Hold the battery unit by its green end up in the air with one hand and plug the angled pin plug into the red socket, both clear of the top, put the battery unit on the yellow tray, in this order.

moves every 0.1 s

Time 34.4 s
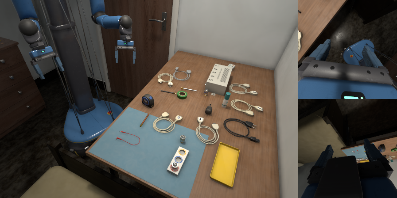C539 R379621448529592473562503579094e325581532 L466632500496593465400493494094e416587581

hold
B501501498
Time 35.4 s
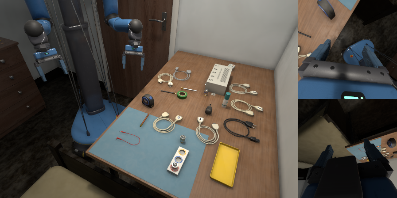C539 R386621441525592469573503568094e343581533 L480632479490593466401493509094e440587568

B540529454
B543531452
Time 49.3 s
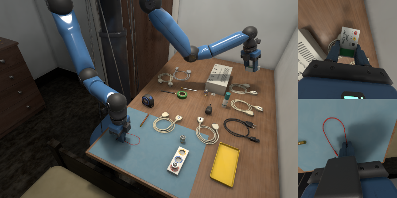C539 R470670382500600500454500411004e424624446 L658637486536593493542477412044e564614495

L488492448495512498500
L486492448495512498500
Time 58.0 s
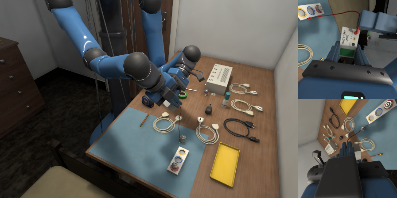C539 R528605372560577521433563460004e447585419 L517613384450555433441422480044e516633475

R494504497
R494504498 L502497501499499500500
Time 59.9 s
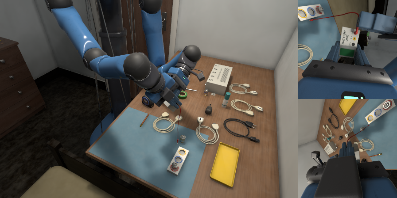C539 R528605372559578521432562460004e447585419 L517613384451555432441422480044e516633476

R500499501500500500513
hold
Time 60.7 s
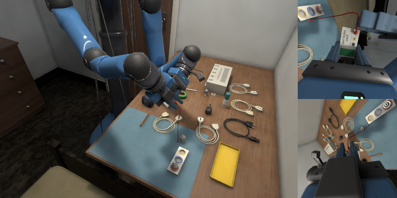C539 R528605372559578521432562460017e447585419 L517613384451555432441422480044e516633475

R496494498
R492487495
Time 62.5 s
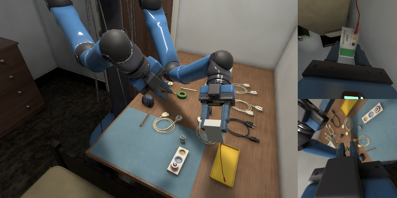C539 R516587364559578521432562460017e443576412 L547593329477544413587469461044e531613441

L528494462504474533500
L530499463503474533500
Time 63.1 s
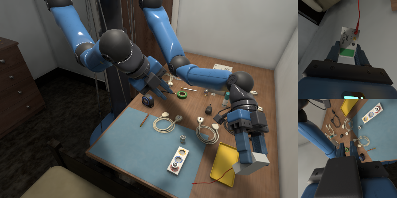C539 R516587364559578521432562460017e443576412 L568601308495542409590542514044e536599431

L531538497506476533500
L527542506509477534500
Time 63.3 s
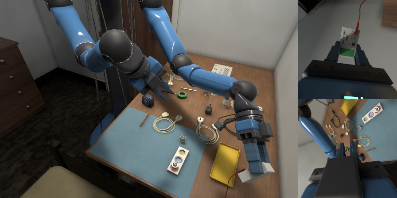C539 R516587364559578521432562460017e443576412 L575610307500546411572562532044e538597430

L522543514510478534500
L519543521512477534500
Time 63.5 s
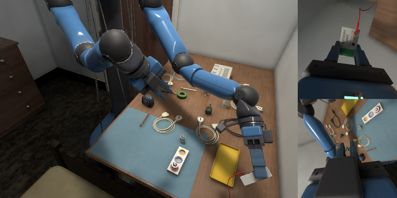C539 R516587364559578521432562460017e443576412 L579620311501553415547574548044e540596430

L516542527514477534500
L514540531514477533500
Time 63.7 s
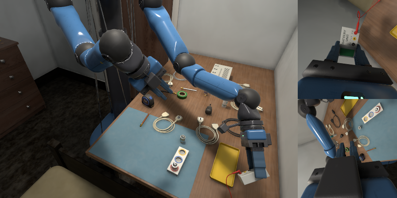C539 R516587364559578521432562460017e443576412 L583629317501563422518577562044e542596431

L511539536515475532500
L508537539517475531500
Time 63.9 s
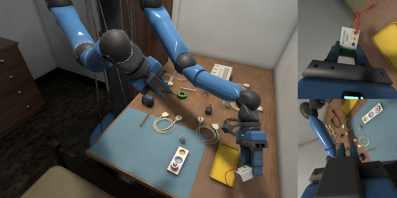C539 R516587364559578521432562460017e443576412 L585638325499572430488569571044e543598433

L507533542518474530500
L504531545519473528500
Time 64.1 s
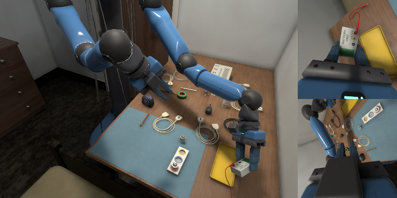C539 R516587364559578521432562460017e443576412 L587645335495580440459553574044e545599435

L503528548520472526500
L501524548520472524500
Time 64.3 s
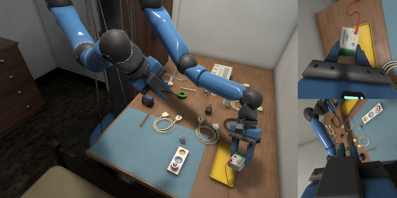C539 R516587364559578521432562460017e443576412 L587651345490587452435531569044e546601438

L500519545519474520500
L499514539516478515500
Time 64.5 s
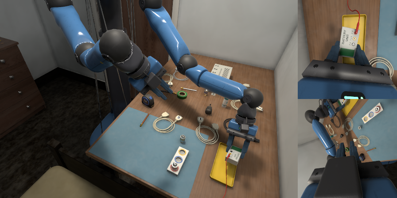C539 R516587364559578521432562460017e443576412 L587655354486591462420512559044e547602440

L499509528512484510500
L499505517508491506500
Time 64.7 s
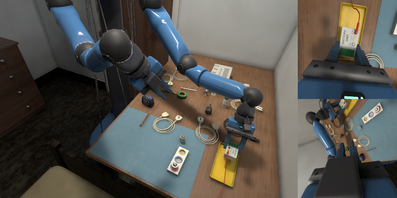C539 R516587364559578521432562460017e443576412 L587657360484593468414503551044e547604442

L499501508504496503500
hold
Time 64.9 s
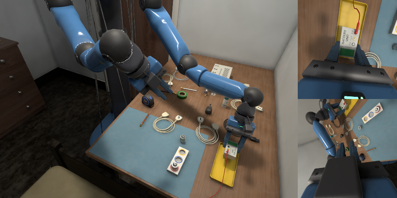C539 R516587364559578521432562460017e443576412 L587657361483594469413500549044e548604442

L500499500
hold
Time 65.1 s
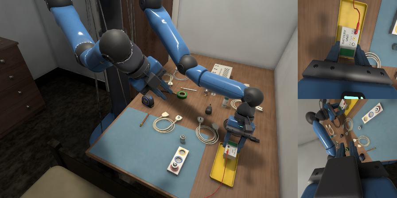C539 R516587364559578521432562460017e443576412 L587657361483594469413500549044e548604442

hold
hold
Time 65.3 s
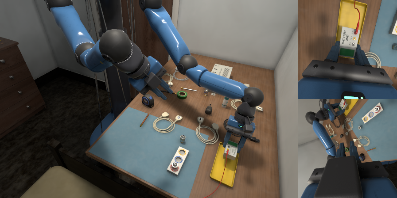C539 R516587364559578521432562460017e443576412 L587657361483594469413500549044e548603442

hold
hold
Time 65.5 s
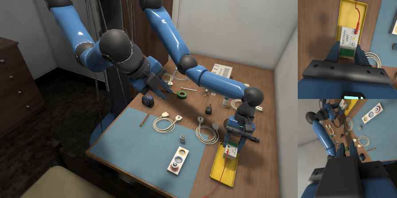C539 R516587364559578521432562460017e443576412 L587657361483594469413500549044e548603442

hold
hold
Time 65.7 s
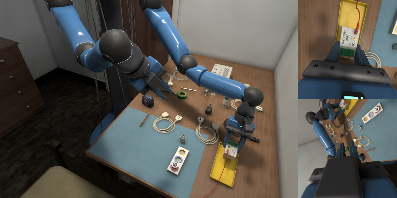C539 R516587364559578521432562460017e443576412 L587657361483594469413500549044e548603442

hold
hold
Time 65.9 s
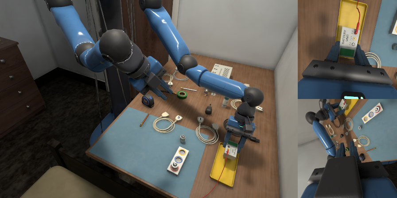C539 R516587364559578521432562460017e443576412 L587657361483594469413500549044e548603442

hold
hold
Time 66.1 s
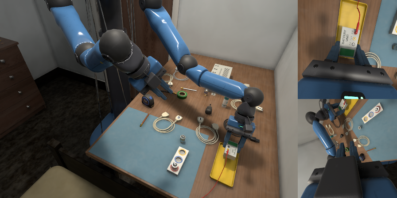C539 R516587364559578521432562460017e443576412 L587657361483594469413500549044e548603442

hold
L499510501
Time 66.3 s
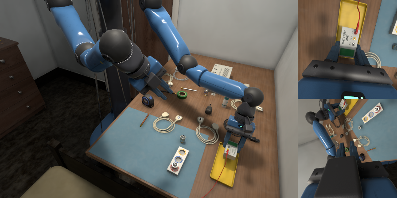C539 R516587364559578521432562460017e443576412 L587658361483594469413500549044e548604442

L498521501
L499521500
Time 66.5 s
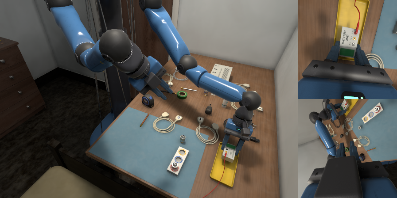C539 R516587364559578521432562460017e443576412 L587663361483594469413500549044e547604442

L500514500
L500510500
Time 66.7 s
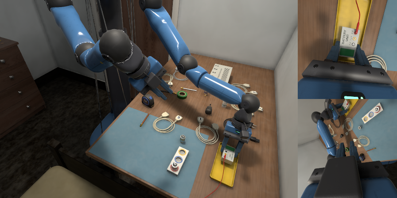C539 R516587364559578521432562460017e443576412 L587666361483594469413500549044e548603442

L499508501
L500504500
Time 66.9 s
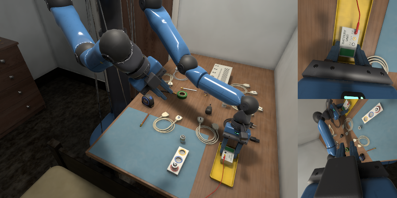C539 R516587364559578521432562460017e443576412 L587668361483594469413500549044e548603442

L500503500
hold
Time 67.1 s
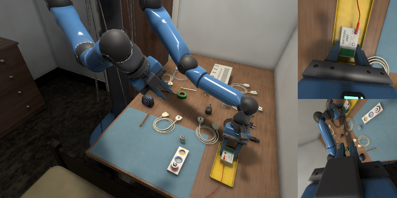C539 R516587364559578521432562460017e443576412 L587669361483594469413500549044e548603441

L500500500499500500500
hold
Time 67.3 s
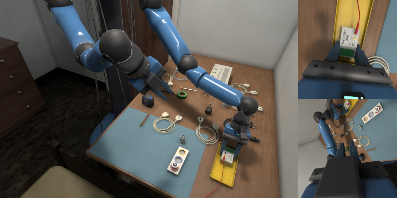C539 R516587364559578521432562460017e443576412 L587669361483593469413500549044e548603441

hold
hold
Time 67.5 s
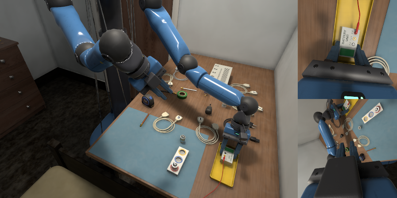C539 R516587364559578521432562460017e443576412 L587669361483593469413500549044e548603442

L500500501500500500510
L500500501500500500509
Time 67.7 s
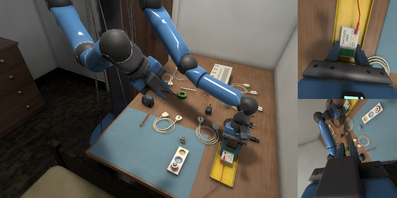C539 R516587364559578521432562460017e443576412 L587669361483593469413500549044e548603442

hold
hold
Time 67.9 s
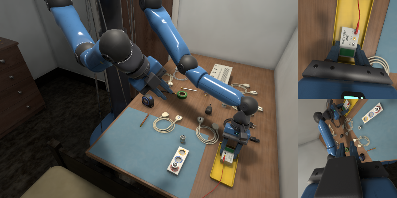C539 R516587364559578521432562460017e443576412 L587669361483593469413500549047e548603442

hold
hold
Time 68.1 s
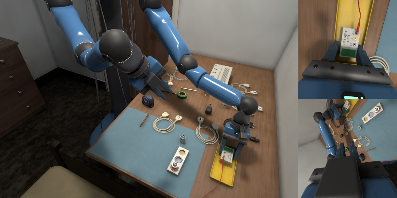C539 R516587364559578521432562460017e443576412 L587669361483593469413500549052e548603442

hold
R500500500
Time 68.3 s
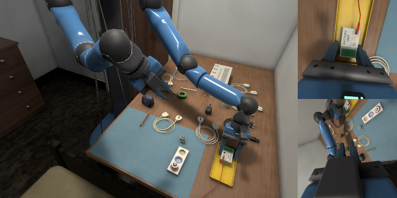C539 R516587364559578521432562460017e443576412 L587669361483593469413500549052e548603442

hold
hold
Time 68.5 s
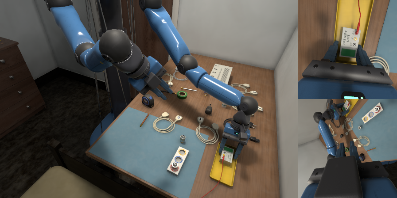C539 R516587364559578521432562460017e443576412 L587669361483593469413500549052e548603442

hold
hold
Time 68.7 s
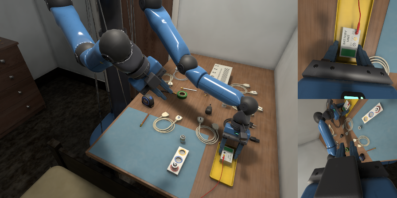C539 R516587364559578521432562460017e443576412 L587669361483593469413500549052e548603442

L501493500
L501485500
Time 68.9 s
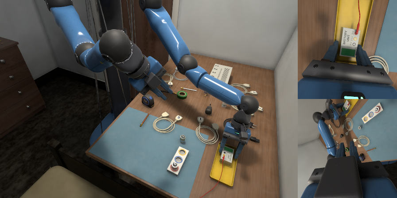C539 R516587364559578521432562460017e443576412 L587667361483593469413500549053e548604442

L502473502
L503463504500500500517
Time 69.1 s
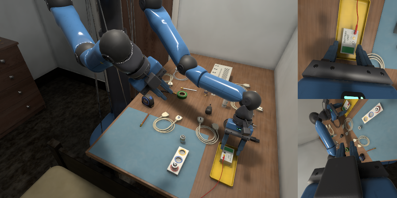C539 R516587364559578521432562460017e443576412 L588660362483593468413501549053e547604442

L504457505
L503457506
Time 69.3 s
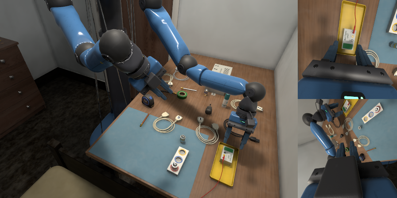C539 R516587364559578521432562460017e443576412 L589650363483593468413501549053e548604443

L502461507
L502467507
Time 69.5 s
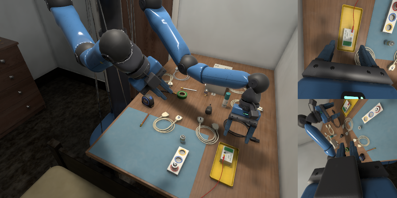C539 R516587364559578521432562460017e443576412 L589642365483593468413501549070e549604443

L501477506
L500486504
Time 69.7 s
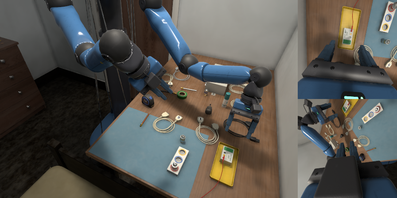C539 R516587364559578521432562460017e443576412 L589638366483593468413501549070e549604443

L500494502
hold
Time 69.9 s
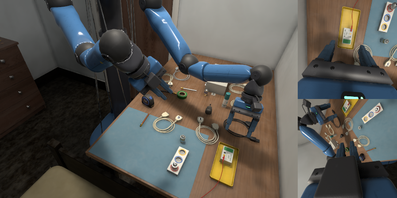C539 R516587364559578521432562460017e443576412 L589637366483593468413501549070e549603443

hold
hold
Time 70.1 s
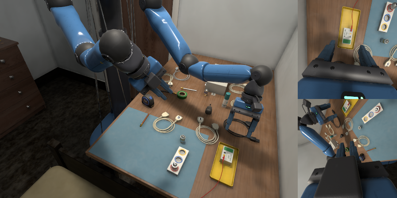C539 R516587364559578521432562460017e443576412 L589637366483593469413500549070e550603443

hold
hold
